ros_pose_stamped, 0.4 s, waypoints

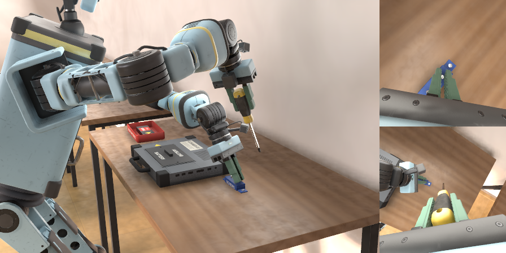R 543 -272 283, 34 12 -93, 78 -60 20, 33. L 550 -180 33, 29 -35 -89, -76 -65 1, 8. Base. Camera 172 -1446 584, 18 94 -28, 98 -20 -5
right_pose: {position: {x: 0.5426, y: -0.2724, z: 0.2830}, orientation: {x: 0.875, y: 0.448, z: 0.182, w: 0.022}}
right_gripper: {position: 0.0327}
left_pose: {position: {x: 0.5499, y: -0.1801, z: 0.0333}, orientation: {x: 0.884, y: -0.404, z: 0.213, w: 0.103}}
left_gripper: {position: 0.0080}
base: {forward: 0.0000, left: 0.0000, turn_left: 0.000}

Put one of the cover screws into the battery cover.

right_pose: {position: {x: 0.5427, y: -0.2724, z: 0.2834}, orientation: {x: 0.875, y: 0.448, z: 0.182, w: 0.022}}
right_gripper: {position: 0.0002}
left_pose: {position: {x: 0.5243, y: -0.1547, z: 0.0653}, orientation: {x: 0.886, y: -0.401, z: 0.211, w: 0.099}}
left_gripper: {position: 0.0000}
